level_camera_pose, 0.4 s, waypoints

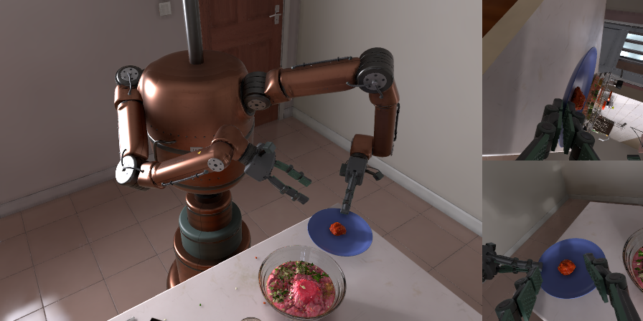R 170 727 859, 83 54 -17, -24 5 -97, 66. L 333 875 926, -36 40 -84, -16 -92 -37, 4. Camera 947, -1 59 81, 100 2 0
R543682465583554483476505403066 L583719482464540416484408463004

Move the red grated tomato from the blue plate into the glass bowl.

R555695464579559485481500402066 L575710482463539416484408464000
